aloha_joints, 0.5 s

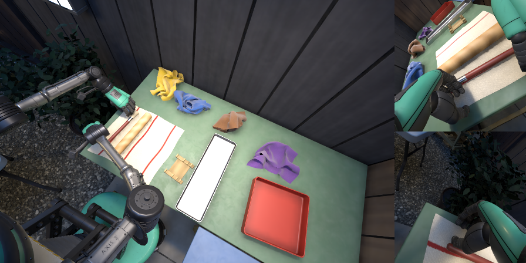R joints 60 12 -88 82 -118 43 171, 407 148 775, 1 0 -100, 21 98 1, 24, tips 15 28 125, 21 66 125, 4 66 125, -12 67 122, -27 69 109. L joints 65 8 -43 18 80 -76 -98, 587 137 775, -1 0 -100, 3 100 0, 26, tips 15 -26 124, 21 -67 126, 4 -67 125, -12 -68 122, -28 -70 109. Torso joints 285. Base. Camera 307 -365 1560, 41 15 -90, 45 -89 5
[1.141, 0.145, -0.742, 0.312, 1.404, -1.330, -1.710, 0.27, 0.015, -0.026, 0.124, 0.021, -0.067, 0.126, 0.004, -0.067, 0.125, -0.012, -0.068, 0.122, -0.028, -0.070, 0.109, 1.054, 0.215, -1.539, 1.425, -2.057, 0.749, 2.990, 0.25, 0.015, 0.028, 0.125, 0.021, 0.066, 0.125, 0.004, 0.066, 0.125, -0.012, 0.067, 0.122, -0.027, 0.069, 0.109, 0.285, 0.000, 0.000, 0.000]

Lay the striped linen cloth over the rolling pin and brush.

[1.177, 0.107, -0.738, 0.204, 1.407, -1.319, -1.764, 0.28, 0.014, -0.026, 0.124, 0.021, -0.068, 0.126, 0.003, -0.069, 0.125, -0.012, -0.068, 0.122, -0.027, -0.070, 0.109, 1.054, 0.204, -1.544, 1.413, -2.071, 0.761, 3.008, 0.25, 0.016, 0.027, 0.125, 0.021, 0.066, 0.125, 0.004, 0.067, 0.125, -0.012, 0.067, 0.122, -0.027, 0.069, 0.109, 0.285, 0.000, 0.000, 0.000]
